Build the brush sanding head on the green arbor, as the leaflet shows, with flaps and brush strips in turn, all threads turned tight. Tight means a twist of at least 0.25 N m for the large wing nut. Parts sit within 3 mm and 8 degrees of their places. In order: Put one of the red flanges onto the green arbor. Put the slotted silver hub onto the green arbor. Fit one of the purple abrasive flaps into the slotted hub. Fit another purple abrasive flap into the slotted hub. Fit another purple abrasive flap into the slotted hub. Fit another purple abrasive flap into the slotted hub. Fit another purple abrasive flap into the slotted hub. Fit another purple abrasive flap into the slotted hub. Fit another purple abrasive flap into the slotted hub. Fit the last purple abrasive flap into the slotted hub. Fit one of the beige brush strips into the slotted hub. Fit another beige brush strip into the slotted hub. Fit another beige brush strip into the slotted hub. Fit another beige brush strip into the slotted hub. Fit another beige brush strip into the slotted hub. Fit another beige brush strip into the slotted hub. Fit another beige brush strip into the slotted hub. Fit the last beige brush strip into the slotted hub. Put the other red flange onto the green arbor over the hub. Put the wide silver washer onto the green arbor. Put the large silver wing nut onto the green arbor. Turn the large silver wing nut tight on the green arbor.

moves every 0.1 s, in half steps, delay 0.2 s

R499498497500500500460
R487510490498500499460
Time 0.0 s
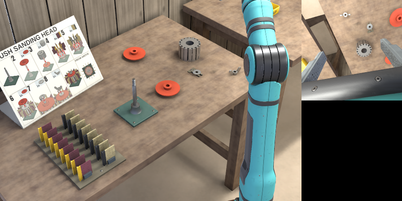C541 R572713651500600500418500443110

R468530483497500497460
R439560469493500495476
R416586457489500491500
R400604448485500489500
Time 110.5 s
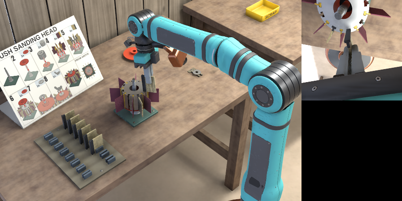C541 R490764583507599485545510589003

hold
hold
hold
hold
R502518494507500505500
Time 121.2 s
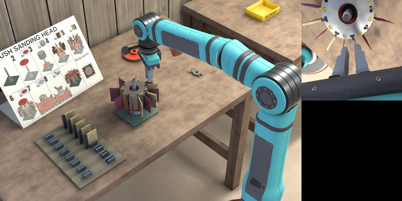C541 R490768593500600500466500594013

R368512379498474499500
R368536379497476501500
R370552380499476502500
R374562379499476502500
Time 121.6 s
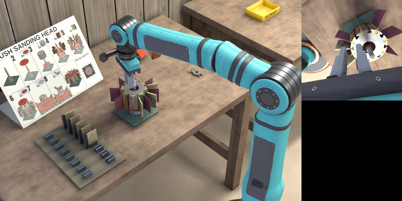C541 R468762574501600501453500588018

R377572383499476502500
R386578393497476501500
R399578404497480501500
R429570432497486501500
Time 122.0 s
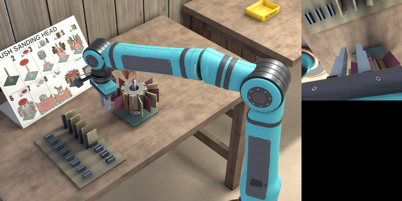C541 R447773555501600501441500581018

R459556457
R484534481
hold
hold
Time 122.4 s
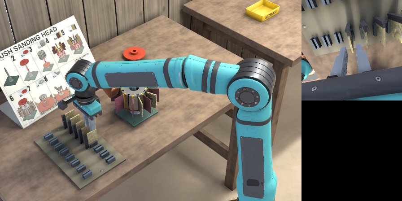C541 R435784544501600500435500576018

hold
hold
R502524501
R504548500
R504558500
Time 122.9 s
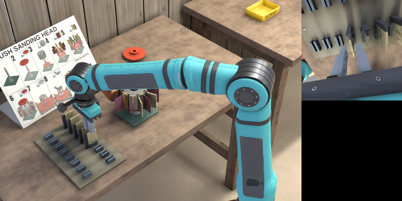C541 R435785543500600500435500576018

R503544499
hold
R503506499501502503482
hold
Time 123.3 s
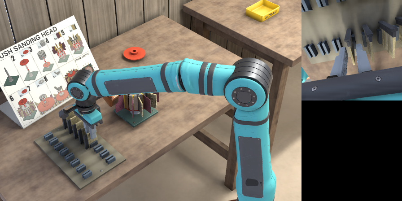C541 R435794543500600500435501576018

hold
R502498501500500500500
R502492501
R502466501
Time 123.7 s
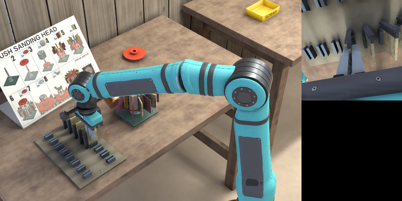C541 R435795543499600500436500577003

R504430502500498500500
R514386514504494500500
R528358533507486499500
R547350558510482497500
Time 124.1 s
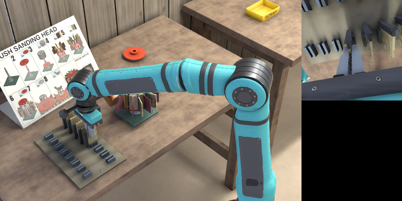C541 R435791543500600500436500577003

R565356579512480498500
R581372598512480498500
R589388610513478499500
R598406620513478499500
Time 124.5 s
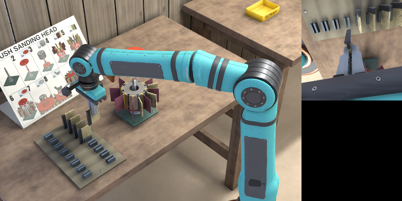C541 R441768551500600504429497571003

R602420626513478501500
R608436633513478501500
R611454636513480501500
R612482639513480499500
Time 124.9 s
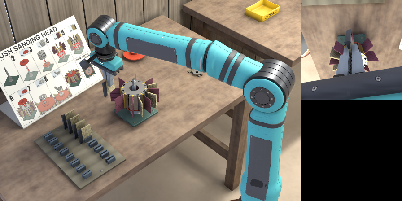C541 R456751570499599511421493561003

R607512635513480499500
R592550613513480501500
R571580585513484501500
R542584550508490501500
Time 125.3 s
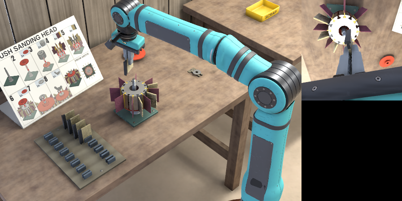C541 R474746592497599517414489550003

R521570524506494500500
R508542507
hold
hold
